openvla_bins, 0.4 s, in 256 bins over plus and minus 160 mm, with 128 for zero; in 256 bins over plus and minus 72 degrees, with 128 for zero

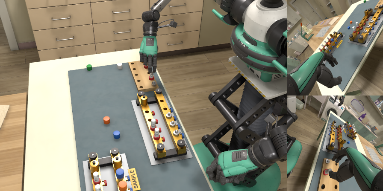R 40 -128 1452, 1 78 63, -7 63 -77, 34, tips 15 22 125, 24 71 126, 6 72 125, -10 40 66, -21 39 60. L 235 234 920, 0 76 65, 98 13 -16, 42, tips 15 -18 124, 24 -75 126, 6 -75 125, -9 -40 66, -21 -39 60. Base. Camera 945, 0 -76 -65

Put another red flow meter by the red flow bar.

127 141 147 128 126 127 91 128 128 128 128 128 128 128 128 128 128 128 128 128 128 128 128 128 128 128 128 128 110 128 128 128 128 128 128 128 128 128 128 128 128 128 128 128 128 128 128
